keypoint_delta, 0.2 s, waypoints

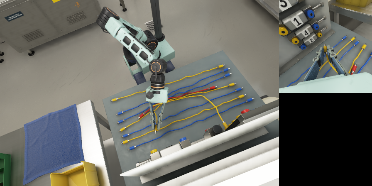R -73 817 231, -13 64 -76, -99 0 17, 13. Camera 934, -17 88 44, 98 19 0

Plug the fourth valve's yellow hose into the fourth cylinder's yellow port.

R523492509544501508570501491
